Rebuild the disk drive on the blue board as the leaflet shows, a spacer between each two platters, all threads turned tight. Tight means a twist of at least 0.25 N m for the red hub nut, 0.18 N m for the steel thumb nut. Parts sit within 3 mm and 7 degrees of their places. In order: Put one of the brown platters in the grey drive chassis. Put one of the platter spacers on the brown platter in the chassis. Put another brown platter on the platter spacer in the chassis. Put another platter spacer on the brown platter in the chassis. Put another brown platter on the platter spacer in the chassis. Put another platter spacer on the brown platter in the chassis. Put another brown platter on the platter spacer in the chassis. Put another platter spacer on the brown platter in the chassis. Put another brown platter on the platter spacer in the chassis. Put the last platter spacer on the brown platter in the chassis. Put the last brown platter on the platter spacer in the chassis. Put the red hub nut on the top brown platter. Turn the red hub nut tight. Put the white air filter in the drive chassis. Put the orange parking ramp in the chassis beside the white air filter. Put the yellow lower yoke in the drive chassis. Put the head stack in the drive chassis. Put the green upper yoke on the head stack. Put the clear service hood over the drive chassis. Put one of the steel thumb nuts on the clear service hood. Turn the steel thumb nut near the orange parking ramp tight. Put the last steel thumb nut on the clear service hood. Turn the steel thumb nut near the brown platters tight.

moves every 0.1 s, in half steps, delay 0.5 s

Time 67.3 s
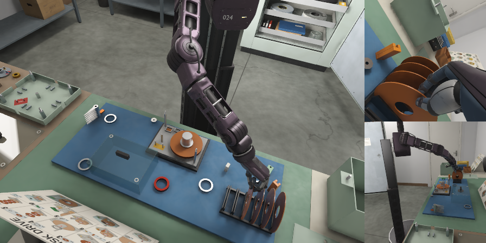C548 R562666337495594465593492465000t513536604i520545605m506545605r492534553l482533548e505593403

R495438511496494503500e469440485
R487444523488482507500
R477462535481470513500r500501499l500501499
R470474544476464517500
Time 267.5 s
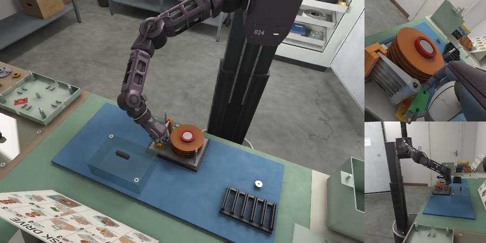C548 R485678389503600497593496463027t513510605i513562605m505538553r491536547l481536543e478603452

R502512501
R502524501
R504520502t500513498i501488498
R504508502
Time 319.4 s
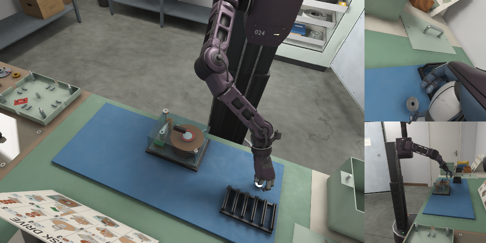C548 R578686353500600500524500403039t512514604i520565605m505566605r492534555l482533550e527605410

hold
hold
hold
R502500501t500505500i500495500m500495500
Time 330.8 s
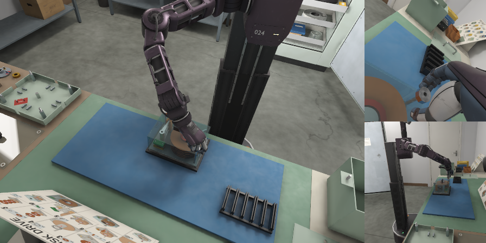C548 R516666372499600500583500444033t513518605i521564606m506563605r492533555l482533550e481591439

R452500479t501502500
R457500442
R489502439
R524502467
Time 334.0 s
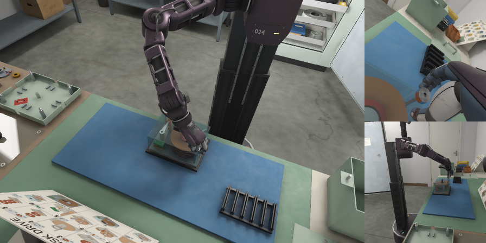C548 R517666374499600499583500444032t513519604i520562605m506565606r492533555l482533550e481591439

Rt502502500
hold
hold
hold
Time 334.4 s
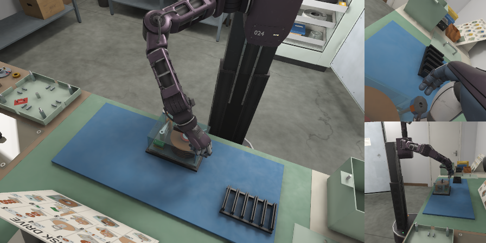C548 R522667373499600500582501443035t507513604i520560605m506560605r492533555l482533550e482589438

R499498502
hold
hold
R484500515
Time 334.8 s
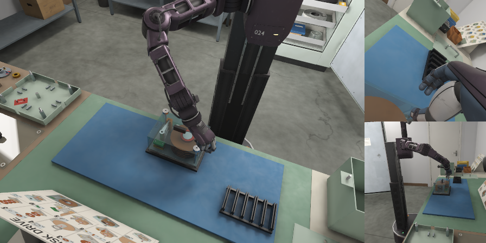C548 R525666375499600500582501443030t513518604i520560605m506560605r492533555l482533550e481589438

R464500520
R450498489e497504507
R453498449
R484500437
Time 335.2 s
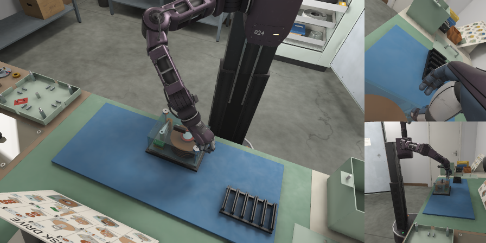C548 R524666375499600500582500443030t513518604i520560605m506560605r492533555l482533550e481589438

R518502458m499495499
R548500510m499499500
R551498555
R520496565m500501500
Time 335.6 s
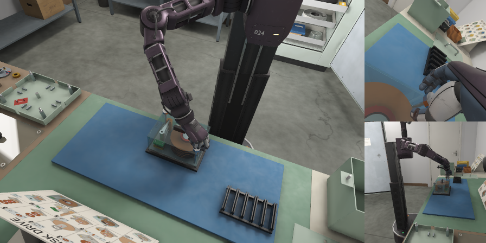C548 R518666376500600500583500444032t513518604i520560605m507565606r492533555l482533550e479589441

R486496544
R456498490
R452500446e517518477
R482502436m499495499e529512458
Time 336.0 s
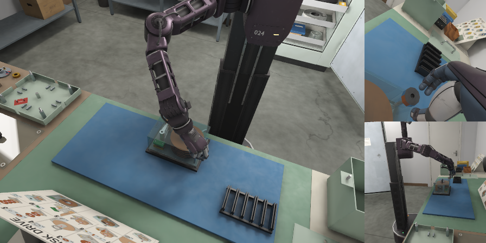C548 R520667369499600500582501443030t512518604i520561605m505560605r492533555l482533550e483591436

R518502458
R548500512
R553496556
R520496565
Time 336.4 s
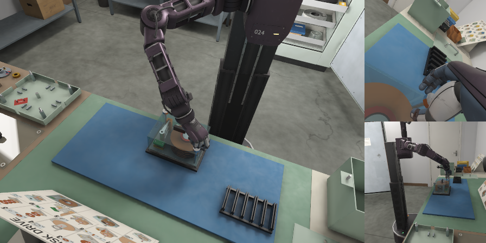C548 R520666377499600499582501443031t513518604i520560605m505562605r492533555l482533550e479589441

R484498543t505505500
R456498490
R452500446t500501500
R482500436
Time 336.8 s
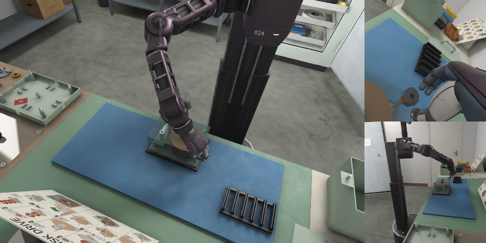C548 R518667367499600500582500443030t513518604i520561605m505561605r492533555l482533550e483590436

R518502458e524500463
R548500510
R551498555
R520496565t501500500
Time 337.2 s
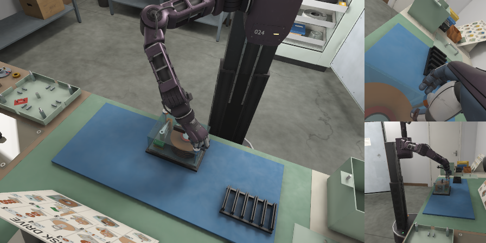C548 R519666376499600499583500444032t513518604i520560605m506565606r492533555l482533550e479589441

R485496546t510504500
R456498490t503502500
R452500446
R480500435t499500500
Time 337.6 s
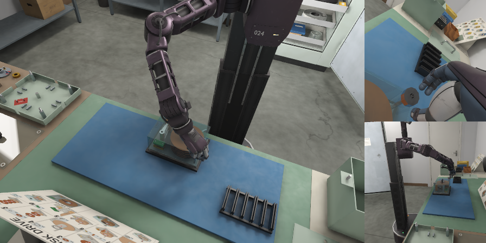C548 R518667367499600500582500443030t513518604i520561605m505560605r492533555l482533550e483590435

R516502457
R548502510e505484489
R553498556
R522496566
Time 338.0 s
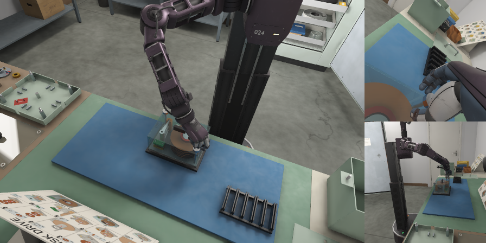C548 R519666376499600500583500444032t513518604i520560605m507565606r492533555l482533550e480589441

R484498543t506506500
R454498489t502502500
R451500450
R484502459
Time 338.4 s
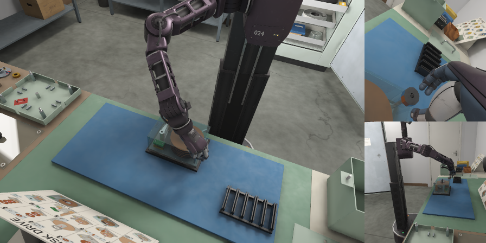C548 R520667368499600500582501443030t512518604i520561605m505560605r492533555l482533550e483590435

R517504493m499495499
R527500513i499496499m500499500
Ri500499500
hold
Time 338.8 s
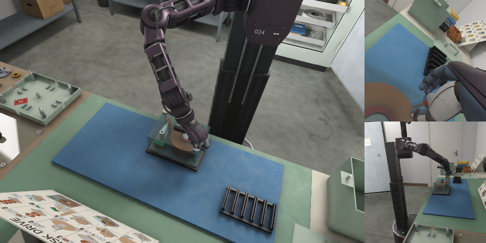C548 R519666376499600500583500444032t513518604i520560605m507565606r492533555l482533550e480589441

hold
hold
R502500501
R504500502
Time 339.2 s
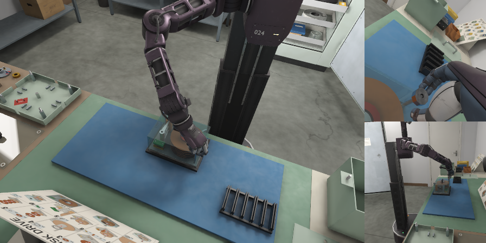C548 R519667372499600500583501444030t513518604i520560605m505560605r492533555l482533550e481590438

R504500500
hold
hold
hold
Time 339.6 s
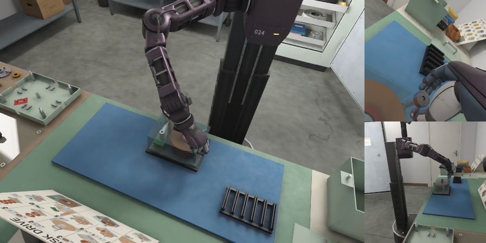C548 R519667372499600500582501443030t513518604i520560605m505560605r492533555l482533550e481590438

Rt500510500i500495500m500495500
hold
Rt500505500i500495500m500495500
Rt500499500i500495500m500495500
Rt500507498i500497499m500497499
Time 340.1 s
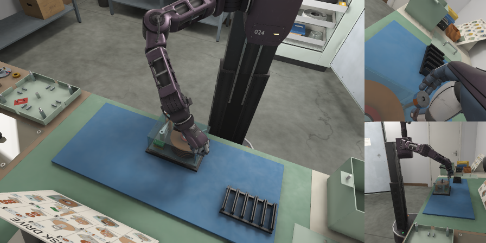C548 R519667372499600500582501443030t513518604i520560605m505560605r492533555l482533550e482590438

Rt502520494i499492498m499493497r500501498l500500498
Rt503532486i498488495m499489494r500500497l501500498
Rt504534485i498486495m499487494
Ri498485494m500486493r500500498l501501498
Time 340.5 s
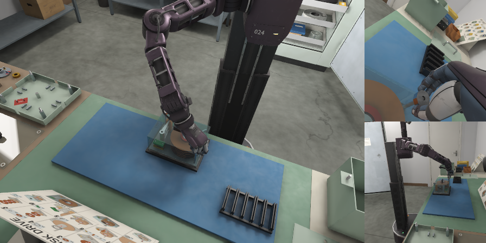C548 R519667372499600500582501443021t513523605i520556606m505556605r492533555l482533550e482590438

Rr500500498l501500498
Rr500500498
Ri497486495r500500498l500500498
R504498500500510500500e499490497
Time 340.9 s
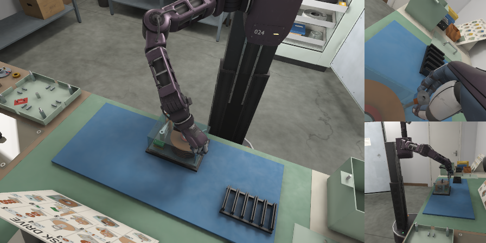C548 R519667372499600500582501443018t513524604i520554605m505555605r492534554l482533549e482590438

R504498500500526500500m499486494r500500498l500500498e496478498
R504500500500538500500
R503500499500540500500
R503500499499538502500t506531486i497487495r500501499l500501499e509456482
R503500499500536500500t507530487i497488496m499486494r500501499e507464486
R503500499500532500500t509528488m499487494
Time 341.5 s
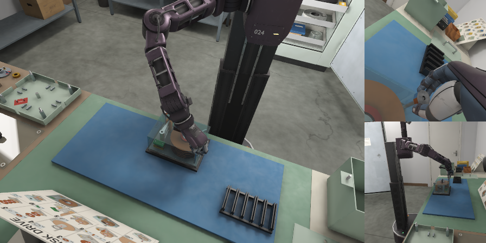C548 R519667372499600500582501443017t513525604i521553605m506555605r492533551l482533546e481589438

R503498499500530500500t509527489i497490497m499488495r500501499l500501499
R501498498500530500500t511526490
R501498498498528499500
R501500498500528500500t511526490r499501499
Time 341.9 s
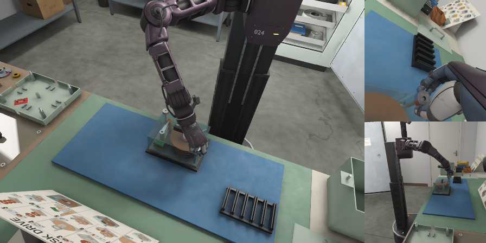C548 R519667373498600500563501422016t509525604i521553605m506555605r492533549l482533544e482582436

R501500498500526500500
R501498498500526500500
R503500499500522500500t512526489r500501500
R504500500500520500500t512525490m499490496
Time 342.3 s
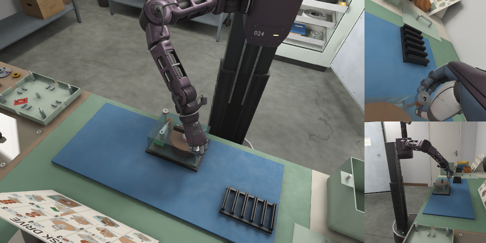C548 R519667373499600500547501412017t508525604i521553605m506555605r492535548l482535543e481582438

R504500500499520502500m499491496
R504500500500520500500i498488496
R504500500500520500500t513525490
R506500501500520500500
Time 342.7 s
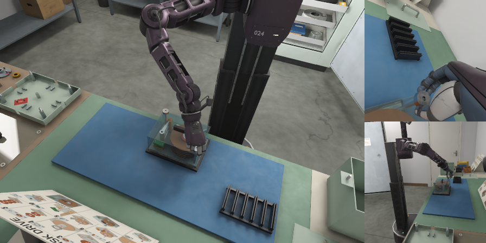C548 R519667372499600500528501404017t509525604i520554605m506554605r491536547l482535543e479588441

R506498501500518500500
R506498501500516500500
R506498501500514500500
R507498499500512500500t515525490
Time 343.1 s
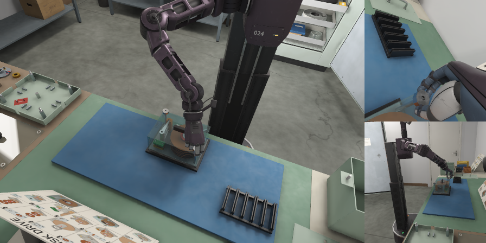C548 R519667372499600500516500401016t509525604i520554605m505553604r491536547l482535543e479590442

hold
hold
Rt512522492i498490496m500493497
Rt506509498i499496499m500497499
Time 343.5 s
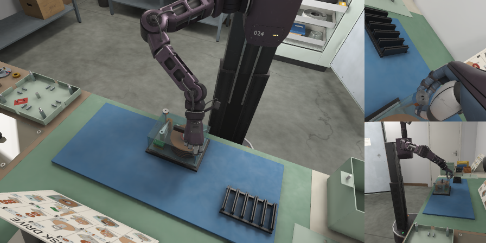C548 R519667372499600500501500400016t509525604i521554605m505553604r491536547l482535543e480592442

Rt500499500i500501500m500501500
Rt500497500i500503500m500503500
R506500501t501496500i500505500m500505500
R505500503t503493500i500508500m500509501r500498502l500499503
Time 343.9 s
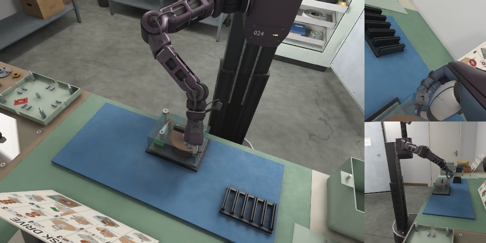C548 R519667372499600500496500400016t509525604i521554605m505553604r491536547l482535543e480593441

Rt505494500i499505500m500506501r500498503
Rt504496500r500498506l500499505
Rt502500500l501499503
Rl500500502
Rr500500502l500500501
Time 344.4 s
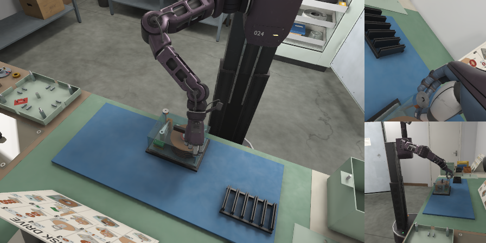C548 R519667372499600500496500400023t508521604i521556605m505556604r491536547l482535543e480593441

Rr500500502l500500501
Rl501499502
Rl501500501
R502500501502480501500
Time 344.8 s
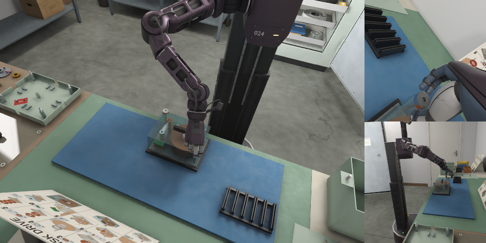C548 R519667372499600500496500400033t512515604i520561605m505561605r492534552l482533548e480593441

R502500501502454501500
R502498501500458500500l500500501
hold
R502500501500496500500
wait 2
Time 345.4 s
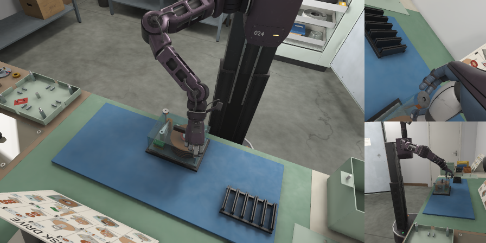C548 R519667372499600500497500400032t512517604i520561605m505561605r492534555l482533550e480592441

R502498501t500504500i500497500m500497500
Rt500507500i500494500m500494500
Rt501509499i500496500m500496499l500500499
Rt502520495i499491498m500491497r500500498l500500498
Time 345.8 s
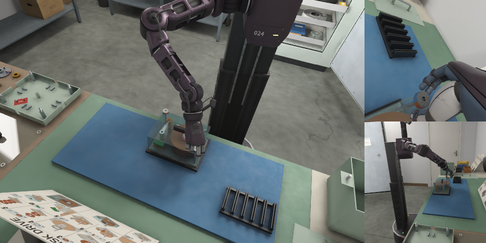C548 R519667372499600501520501402032t512517604i520561605m505561605r492534555l482533550e479590442

Rt503529488i498487495m499487494
R503498499498502499500t503529487i498487495m499488495r500500497l501500498
R503498499500514500500t504529487i498485495m499487495l501500498
R503498499500530500500r500500498
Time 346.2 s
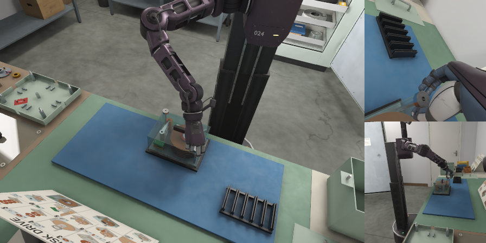C548 R519667372499600501520501402024t512521604i520557605m505558605r492534555l482533550e479590442

R502498496500536500500r500500498l500500498e506512496
R501498498497536501500i499486495r500500498
R501498498499534502500
R501498498500532500500t509529487r500500498l500501498
